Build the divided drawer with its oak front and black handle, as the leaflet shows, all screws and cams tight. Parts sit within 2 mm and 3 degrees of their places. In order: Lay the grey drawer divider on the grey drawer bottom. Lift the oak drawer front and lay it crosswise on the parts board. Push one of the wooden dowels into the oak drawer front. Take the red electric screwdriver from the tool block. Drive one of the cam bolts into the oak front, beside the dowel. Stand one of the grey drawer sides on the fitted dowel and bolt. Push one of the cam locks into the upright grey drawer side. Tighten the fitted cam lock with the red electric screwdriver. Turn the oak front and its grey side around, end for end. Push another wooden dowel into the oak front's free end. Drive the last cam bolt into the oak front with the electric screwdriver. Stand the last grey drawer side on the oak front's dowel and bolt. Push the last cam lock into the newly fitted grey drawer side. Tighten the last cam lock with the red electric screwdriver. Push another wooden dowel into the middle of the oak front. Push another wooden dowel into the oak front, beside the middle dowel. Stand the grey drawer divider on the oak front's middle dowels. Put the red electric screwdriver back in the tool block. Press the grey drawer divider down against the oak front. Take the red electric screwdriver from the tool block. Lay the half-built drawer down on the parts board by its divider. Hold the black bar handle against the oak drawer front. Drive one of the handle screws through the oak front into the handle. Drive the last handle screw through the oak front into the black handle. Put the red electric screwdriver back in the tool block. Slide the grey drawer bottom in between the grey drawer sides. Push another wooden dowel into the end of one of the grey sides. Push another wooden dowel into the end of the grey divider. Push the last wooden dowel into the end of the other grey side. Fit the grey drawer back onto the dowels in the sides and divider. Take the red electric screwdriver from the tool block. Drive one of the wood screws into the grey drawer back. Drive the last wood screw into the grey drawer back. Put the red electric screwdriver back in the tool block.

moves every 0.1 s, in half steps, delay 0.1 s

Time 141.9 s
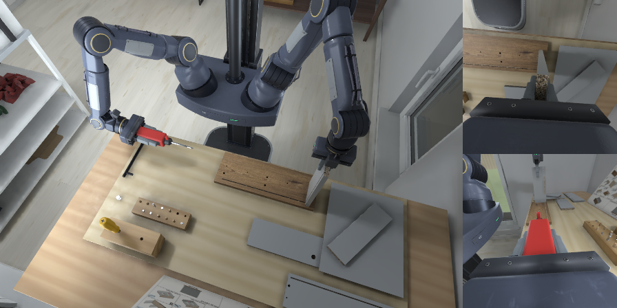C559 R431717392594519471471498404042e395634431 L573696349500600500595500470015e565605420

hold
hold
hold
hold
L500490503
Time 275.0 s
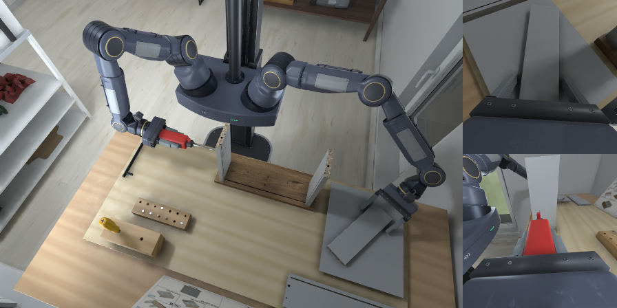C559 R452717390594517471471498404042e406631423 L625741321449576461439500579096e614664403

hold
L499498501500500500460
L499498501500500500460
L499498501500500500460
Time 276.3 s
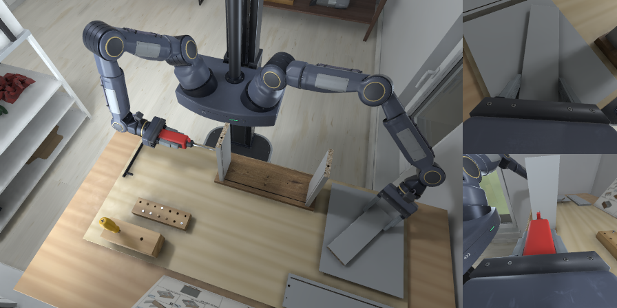C559 R452717390594517471471498404042e406631423 L625741321449577461439500579076e614664403

hold
L499476501
L499454501
L497436500500502500500
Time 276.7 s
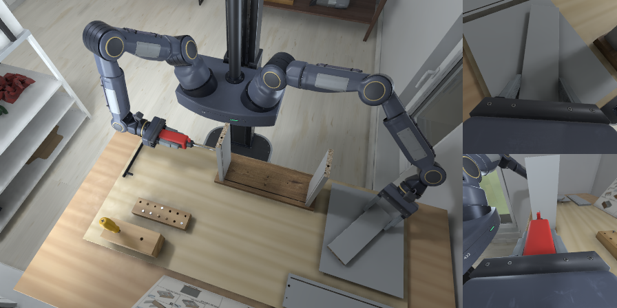C559 R452718390594518471471498404042e406631423 L625739321449577461439500579076e614663404

L492440500500502497500
L475438492505508488500
L455440484510514480500
L438440480513516474500
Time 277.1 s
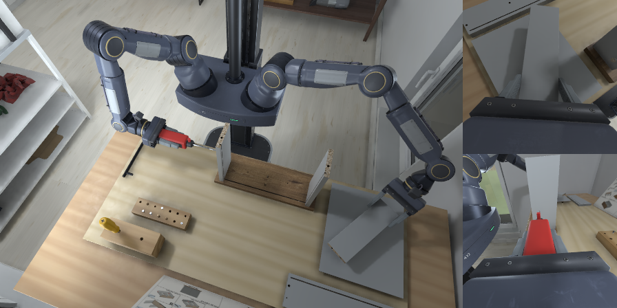C559 R452717390594518471471498404042e406631423 L622727320452581465442501582076e611655404

L431440479512516471500
L427442480512518471500
L422442479511518472500
L417440479511518472500
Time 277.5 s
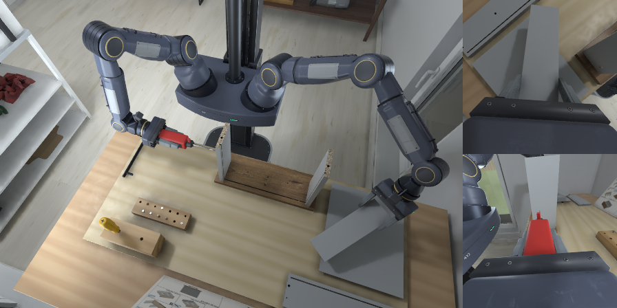C559 R452718390594517471471498404042e406631423 L608715316468592478454505588076e600640399

L415442484510516471500
L413444487510516471500
L412448491508516473500
L408450495507518471500e447470490
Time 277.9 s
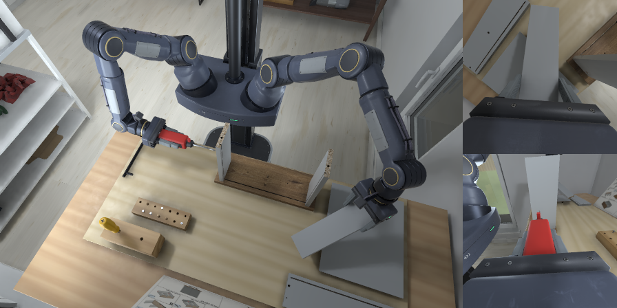C559 R451718390594517471471498404042e406631423 L590704312487598488466507594076e587630396

L407452503507518468500
L407456511505518470500
L408462520505518470500
L407464530505518470500
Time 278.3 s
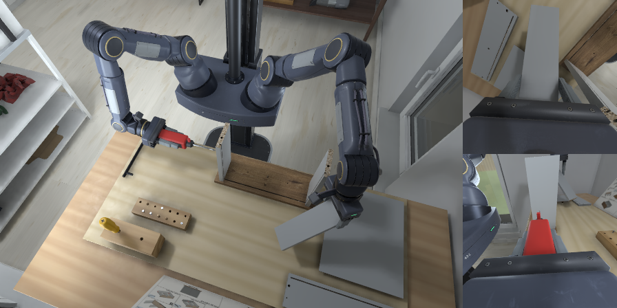C559 R451717390594517471471498404042e406631423 L571695313509599492480509598076e575623395

L414468539503518470500
L421470550503518470500
L430474561504518469500
L436474569504518469500
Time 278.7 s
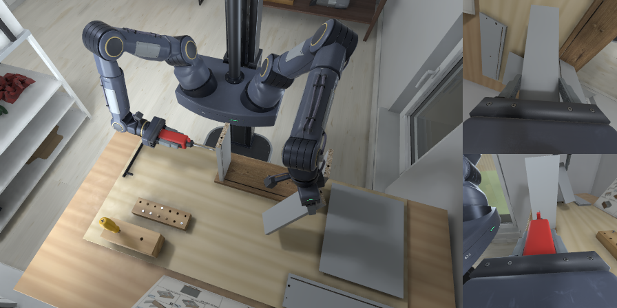C559 R451717390594517471471498404042e406631423 L554689322531595491495511599076e565617398

L442474574503518470500
L447476581503518470500
L454478582504518469500
L459480582504518469500
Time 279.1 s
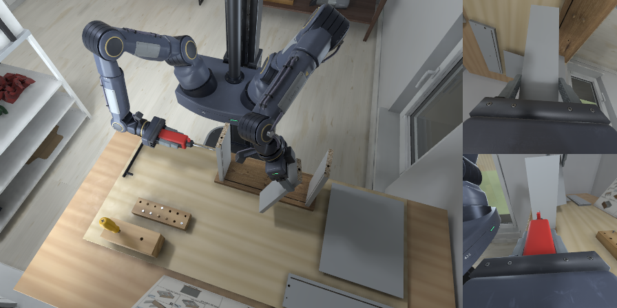C559 R451717390594517471471498404042e406631423 L542684338550585487511509599076e559611404

L462482579504518469500
L466482577502518467500
L471486568503516470500
L479500551502512477500
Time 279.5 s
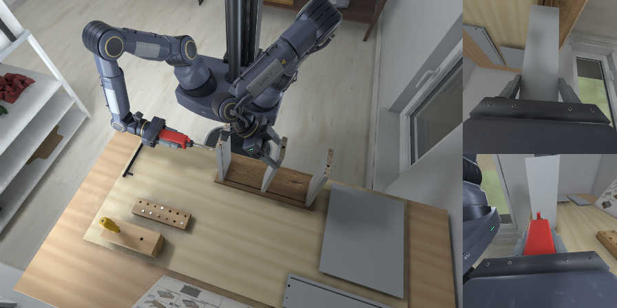C559 R451718390594517471471498404042e406631423 L535681354567571480525504597076e555608408

L485514535501508484500
L493528520502504491500
L498534509
L501526501
